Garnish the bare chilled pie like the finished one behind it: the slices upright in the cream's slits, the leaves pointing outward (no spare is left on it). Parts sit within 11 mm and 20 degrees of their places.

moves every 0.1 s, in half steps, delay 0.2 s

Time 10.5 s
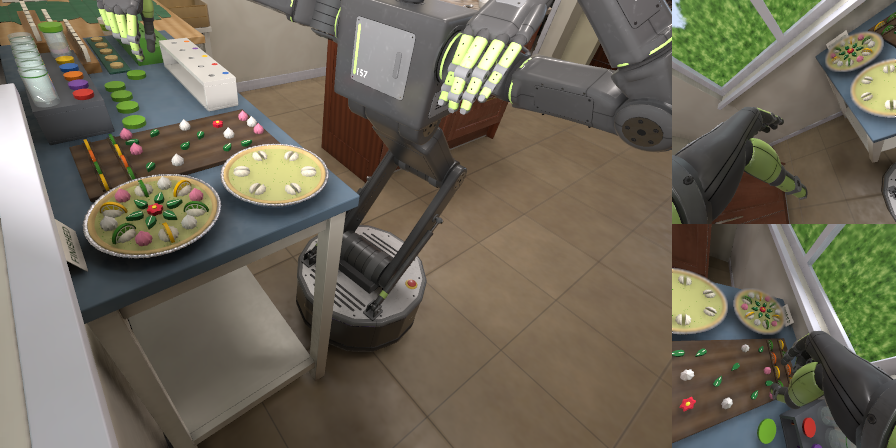C542 R410566440500600500495500400020t515522624i515571625m506544574r490540566l479539560e426547532 L553549377500600500569500573096t515512623i521394624m504394625r487393622l472396602e624550372

R456576498500500520500
R439602496499500528500e500528516
R433614494499500532500
R437610494499500532500
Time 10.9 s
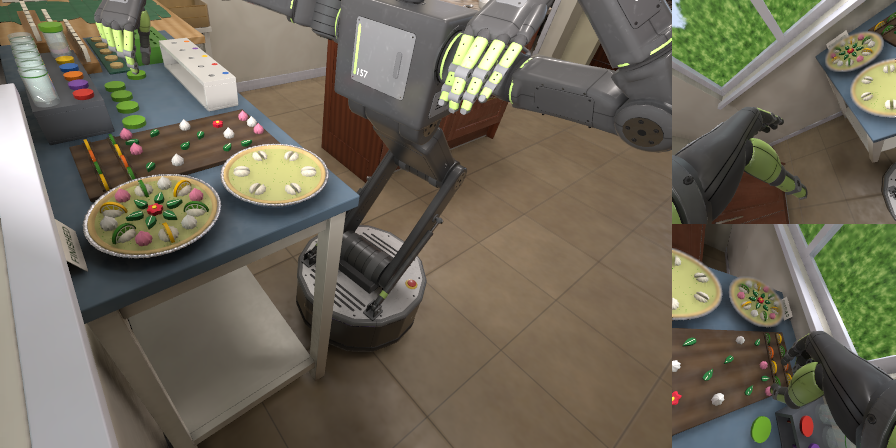C542 R404576439491600501495500400020t515522624i515571625m506544574r490540566l479539560e426550533 L553549377499600500569500573096t515512623i521394624m504394625r487393622l472396602e624550372

R451588497500500526500
R468556499500500518500
R484526500
hold
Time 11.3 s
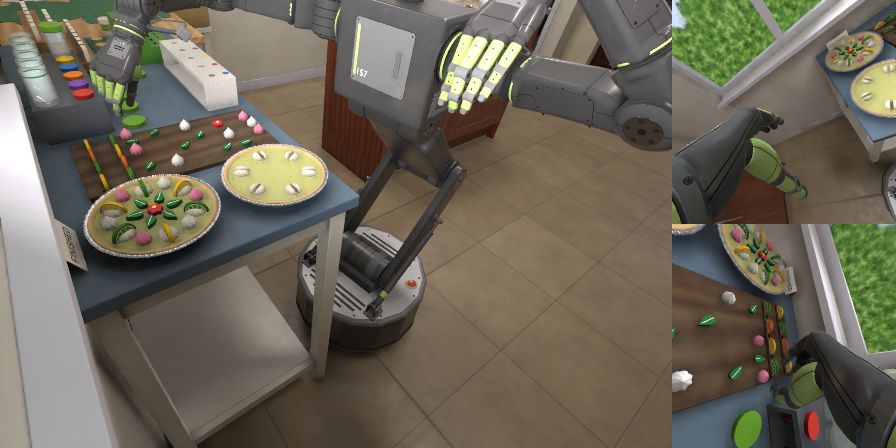C542 R391597438472596501495500400020t515522624i515571625m506544574r490540566l479539560e426557534 L553549377500600500569500573096t515512623i521394624m504394625r487393622l472396602e624550372

hold
hold
hold
hold
R502496500
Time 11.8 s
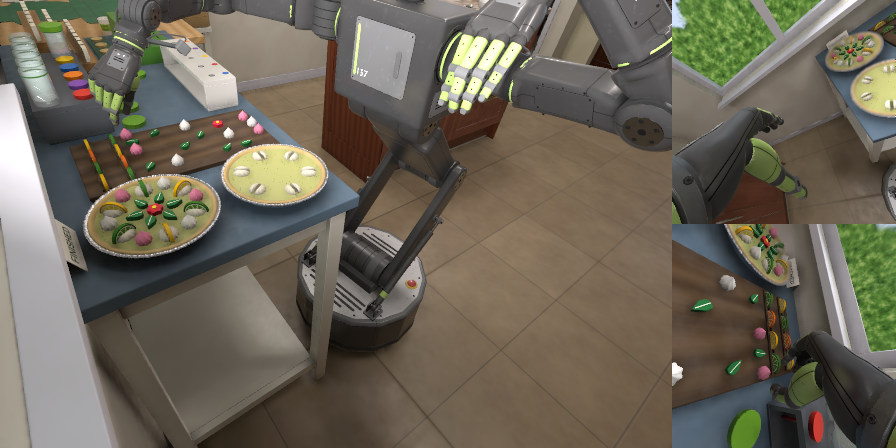C542 R387602438466594501495499400020t515522624i515571625m506544574r490540566l479539560e426558534 L553549377500600500569500573096t515512623i521394624m504394625r487393622l472396602e624550372

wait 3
R502508498498502500500
R504520498496502500500
R504528498
R502530500498500502500
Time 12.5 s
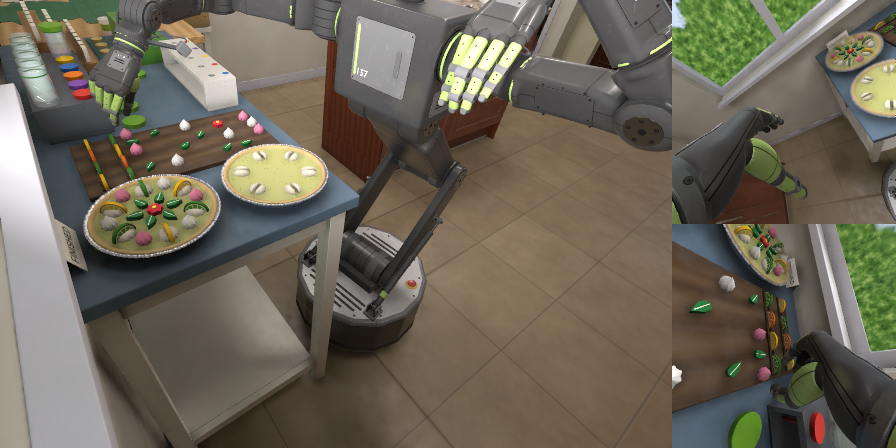C542 R387603438466594501494499400020t515522624i515571625m506544574r490540566l479539560e426558534 L553549377500600500569500573096t515512623i521394624m504394625r487393622l472396602e624550372

R500528502
R502524502t500504500i500497500
R502516502
R502510502i500497500
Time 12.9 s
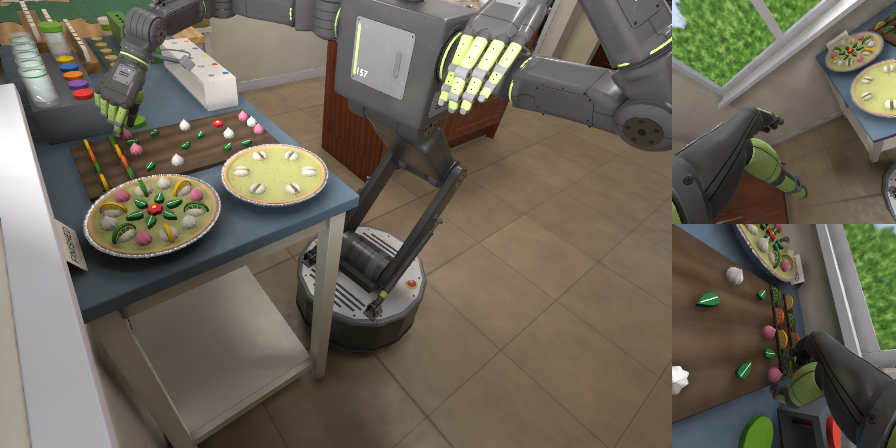C542 R388610437465594499494497400020t515522624i515571625m506544574r490540566l479539560e426560534 L553549377500600500569500573096t515512623i521394624m504394625r487393622l472396602e624550372

Rt500503500i500497500
Rt500503500i500497500
Ri500497500
Rt500503500i500497500
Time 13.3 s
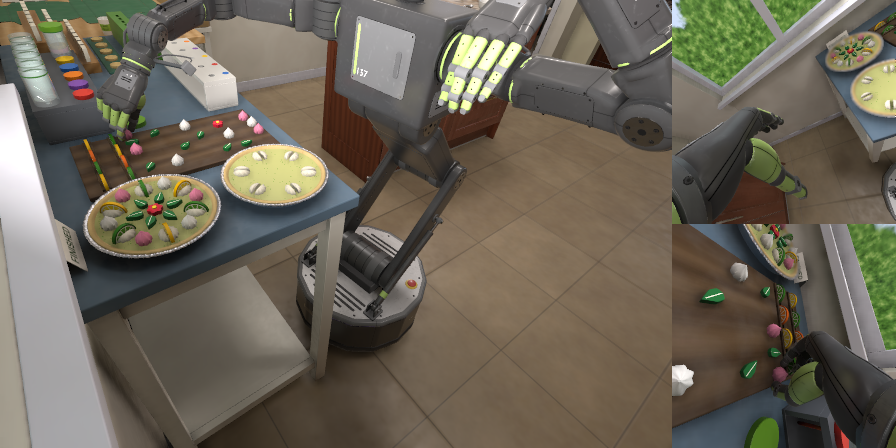C542 R388612437465594499494497400013t515527624i516567625m506544574r490540566l479539560e426561534 L553549377500600500569500573096t515512623i521394624m504394625r487393622l472396602e624550372

Rt500503500i500497500
R500496500t500503500i500496500
R500490500t500499500i499500500
R502482502t500504499i500496499m500500498r500500499l500500498e500488500 Le500500500
R502468502m500500497r500500497
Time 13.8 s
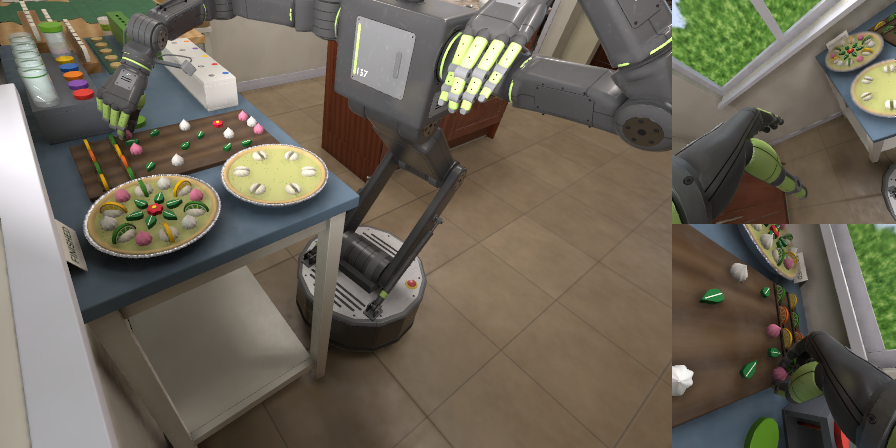C542 R388612437465594499494497400010t515530624i516565625m506544574r490540566l479539560e426561534 L553549377500600500569500573096t515512623i521394624m504394625r487393622l472396602e624550372

R502456500t500506499i501495499l501500497
R508464497m500500497r500500497
R515474493m500500497r500500497l501501497
R529468485i500495499m500500497
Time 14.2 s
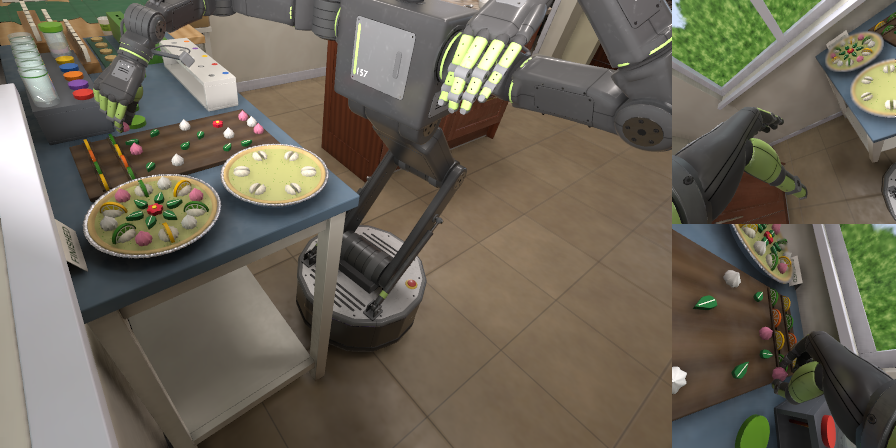C542 R388606437465594499494497400009t515530624i516564625m506544572r490540563l479539558e426559535 L553549377500600500569500573096t515512623i521394624m504394625r487393622l472396602e624550372

R544458478m500500497r500501498
R567464467t500505499i500494499m500500497l500501498
R588478457
R608488448500498500500t500506499r499501499e494482454
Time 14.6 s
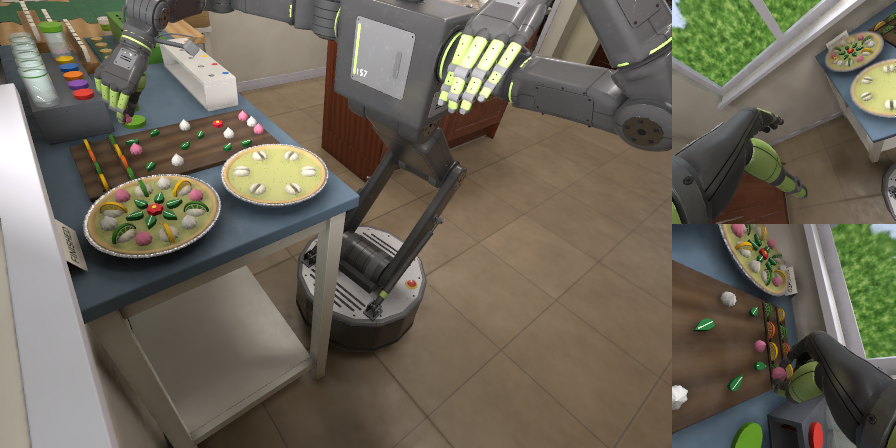C542 R394599434465594499494497400009t515530624i515564625m506544569r490540561l479540555e425557533 L553549377500600500569500573096t515512623i521394624m504394625r487393622l472396602e624550372

R619496440e494480436
R628498436e496484416
R634498433e501484401
R636496431500498500500
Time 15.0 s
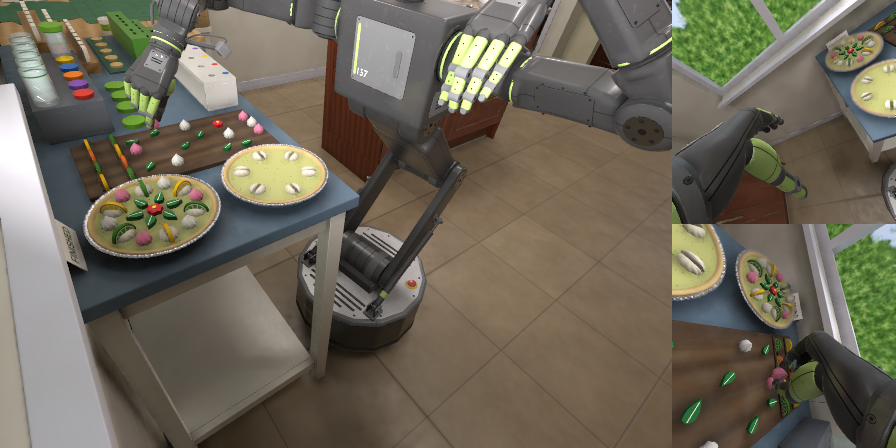C542 R416596422465594499495497400009t515530624i515564626m506544567r490541559l479541554e424553523 L553549377500600500569500573096t515512623i521394624m504394625r487393622l472396602e624550372

R636498433
R632498435
R625498440498498500500e541482384
R611498445
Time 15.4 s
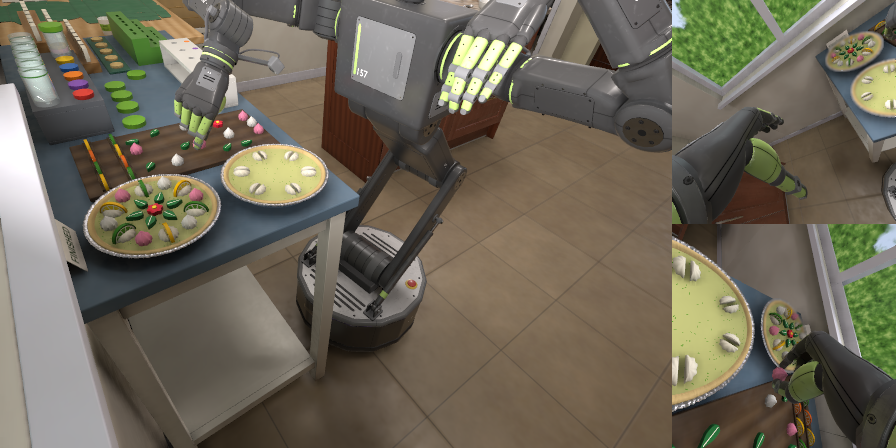C542 R446596406466594499496498400009t515530625i515564626m506544567r490542559l479541554e425550499 L553549377500600500569500573096t515512623i521394624m504394625r487393622l472396602e624550372

R598498452
R581508462
R562516472
R538516482
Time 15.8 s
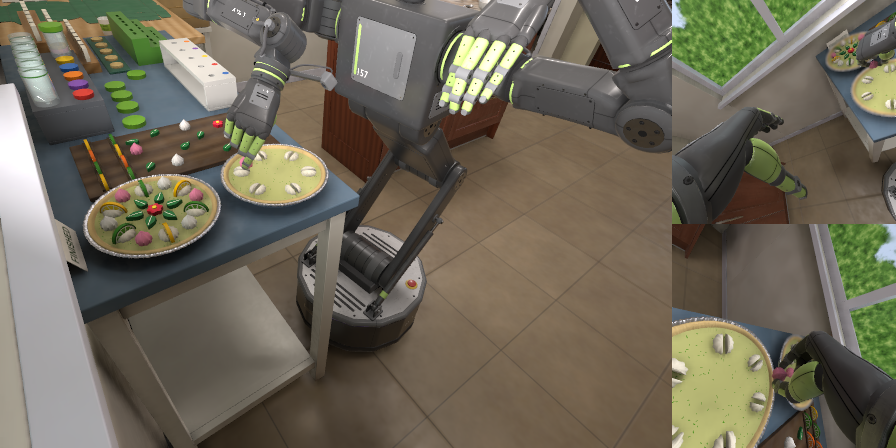C542 R471597393466594499497497400009t515530625i515564626m506544567r490542559l479541554e435548475 L554549377499600500569500573096t515512623i521394624m504394625r487393622l472396602e624550372

R521512492
R510506497
hold
hold
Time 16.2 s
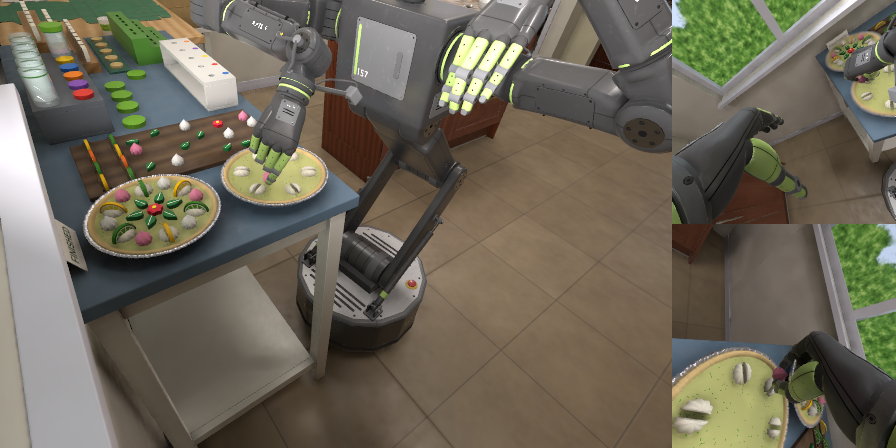C542 R481600388466594498497497400009t515530625i515564626m506544567r490542559l479541554e440550466 L553549377499600500569500573096t515512623i521394624m504394625r487393622l472396602e624549372

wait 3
R498498504
hold
R498498504
hold
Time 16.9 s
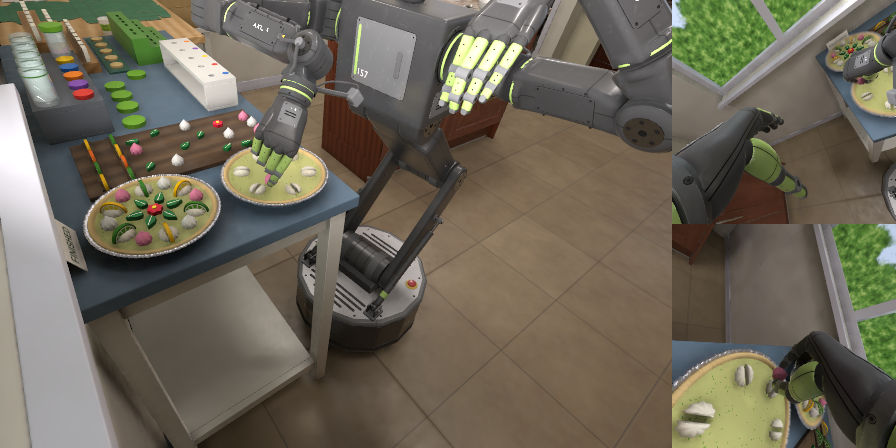C542 R481600388466594498497497400009t515530625i515564626m506544567r490542559l479541554e441550466 L553549377499600500569500573096t515512623i521394624m504394625r487393622l472396602e624549372

hold
R507500507500498500500
R513504509
R509512507
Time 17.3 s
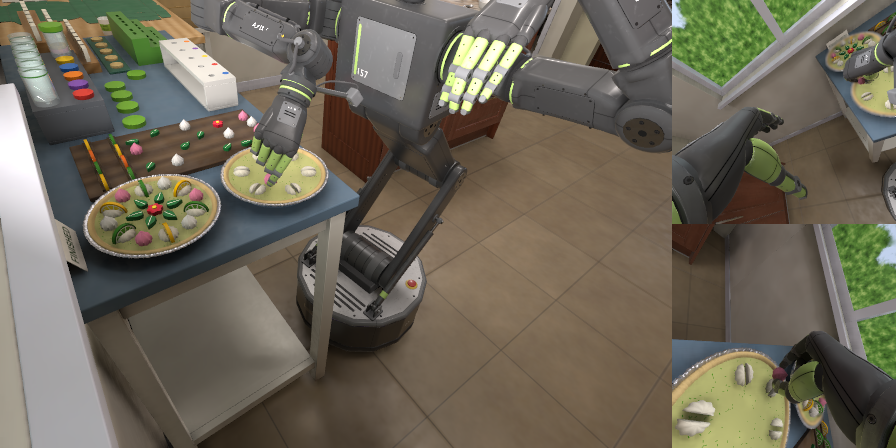C542 R481601388466594498497497400009t515530625i515564626m506544567r490542559l479541554e440550466 L553549377499600500569500573096t515512623i521394624m504394625r487393622l472396602e624549372

R503520506
R500526504
R500524502t500504499i501496499e500508498
R500516502t500501500i500499500
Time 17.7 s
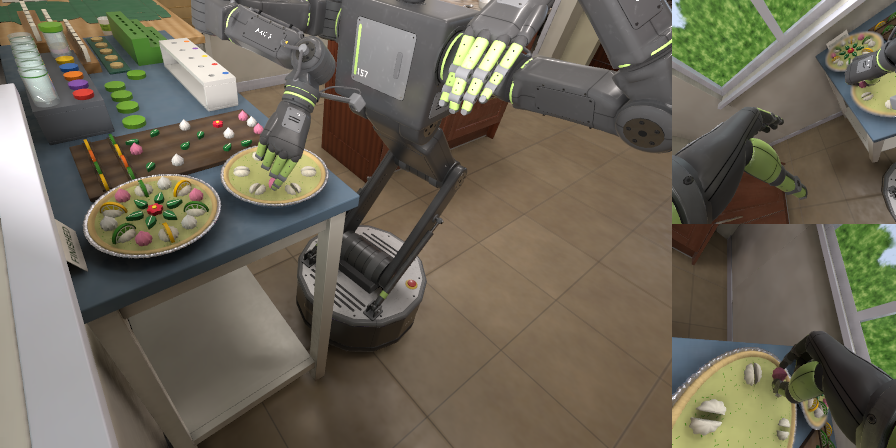C542 R483604389466594498498497400009t515530625i515564626m506544567r490542559l479541554e441552465 L554549377499600500569500573096t515512623i521394624m504394625r487393622l472396602e624549372

R500508502t500499500i500501500
Rt500497500i500503500
Rt500495500i500505500
Rt500494500i500506500m500499503r500500502l500499502
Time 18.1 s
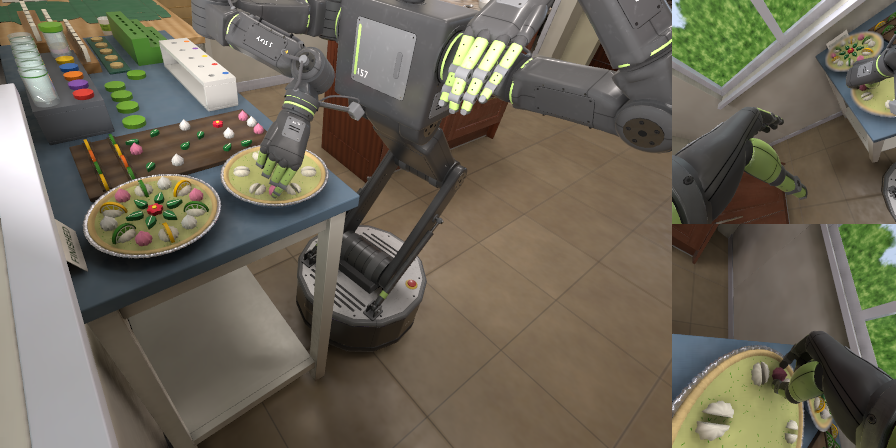C542 R483608389466594498498497400010t515529625i515565626m506544567r490542559l479541554e441553465 L553549377499600500569500573096t515512623i521394624m504394625r487393622l472396602e624549372

Rt500496500i499504500m500498504r500501503l500498503
Ri500501500m500498504r500500504
Rm500499503l501499503
R500488504m500500502r500500502
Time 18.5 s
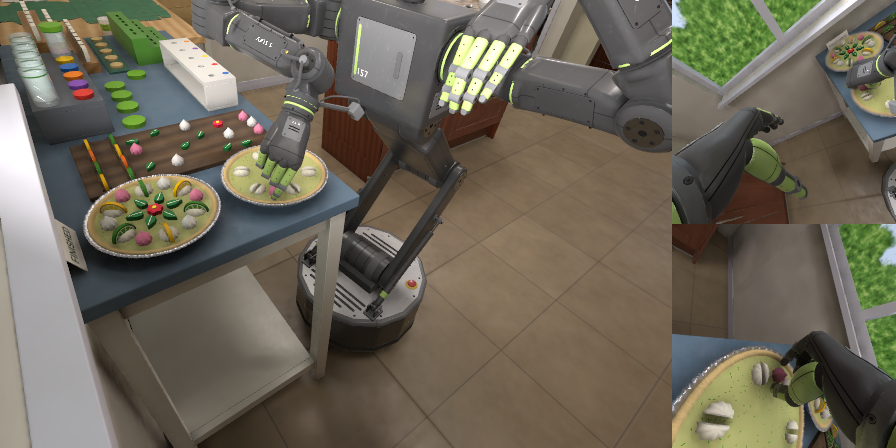C542 R483608389466594498498497400018t515524625i515571626m506542570r490542562l478539556e441553465 L553549377499600500569500573096t515512623i521394624m504394625r487393622l472396602e624549372

R500478504r500500502
R500466502m500501502l500500502
R498460504502500498500t500499500i499501500r500499501
R493464511r500499501
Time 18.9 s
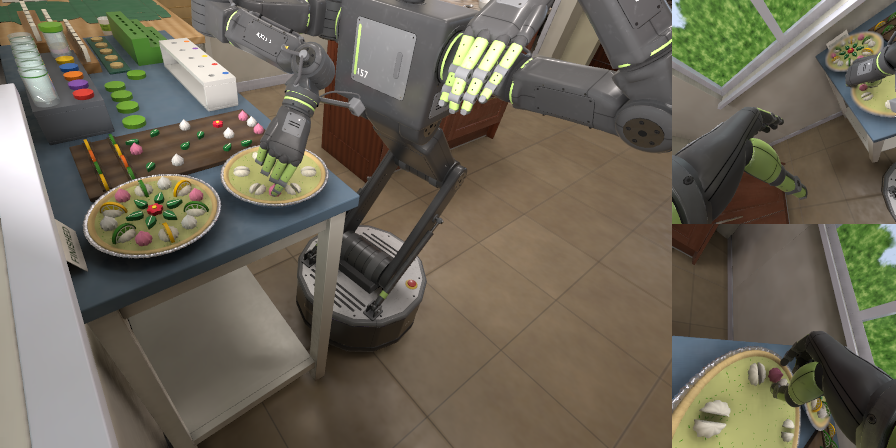C542 R483605389466594498498497400018t515524625i515570626m506542572r490542564l479539558e441552465 L553549377499600500569500573096t515512623i521394624m504394625r487393622l472396602e624549372

R484472524500500496500m500501501
R470478545499500492500m500501501r500499501
R454484569499502488500e451494577
R438490592500502484500
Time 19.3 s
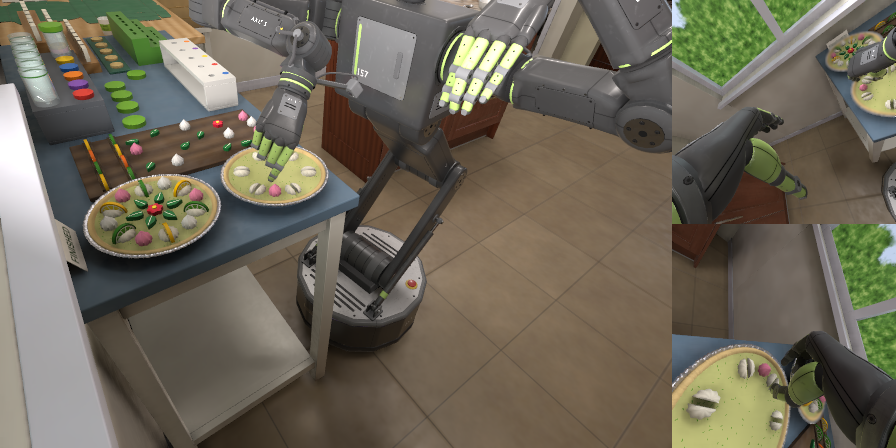C542 R481598392469595498498498400019t515523625i515571626m506543573r490541566l479539560e439549468 L554549377499600500569500573096t515512623i521394624m504394625r487393622l472396602e624549372

R428494607500502482500
R421498618500502482500
R419500624500502480500
R423504620500502480500e491520682
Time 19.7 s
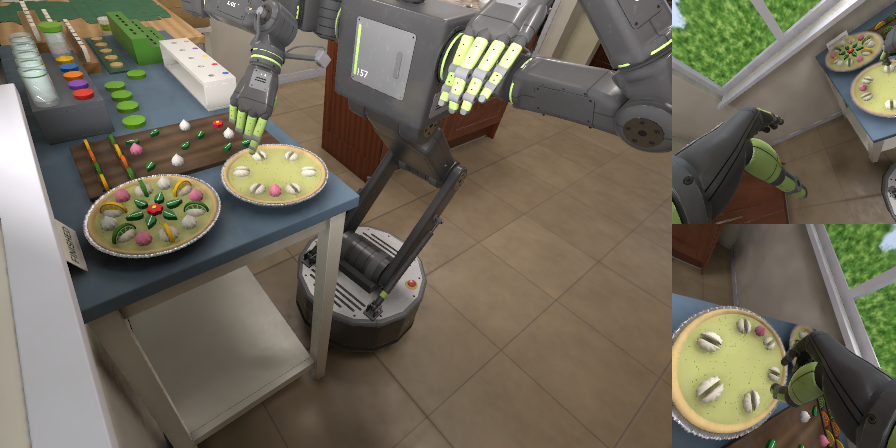C542 R467596413480598498496497400020t515523625i515571626m506543574r490540566l479539560e427550492 L553549377499600500569500573096t515512623i521394624m504394625r487393622l472396602e624549372

R428510611500502482500
R438522592500502484500
R451536573501502486500
R467532549501500490500
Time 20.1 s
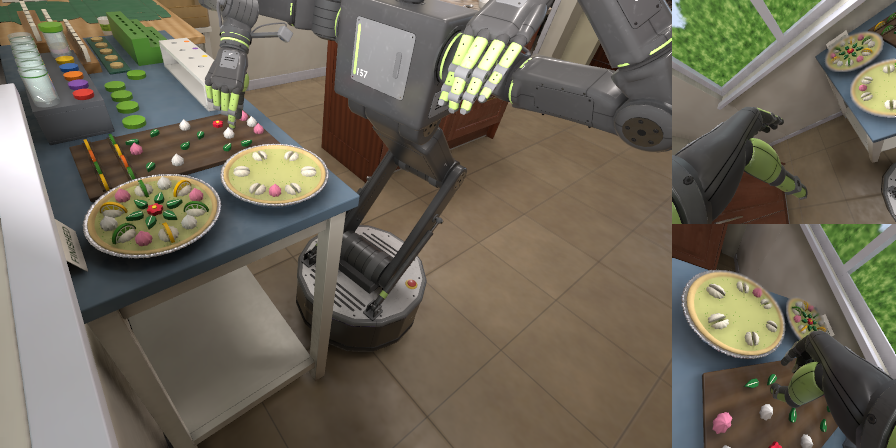C542 R451598438494600497495497400020t515523625i515571626m506543574r490540566l479539560e425556531 L553549377499600500569500573096t515512623i521394624m504394625r487393622l472396602e624550372

R479520528501500494500
R489510513
hold
hold
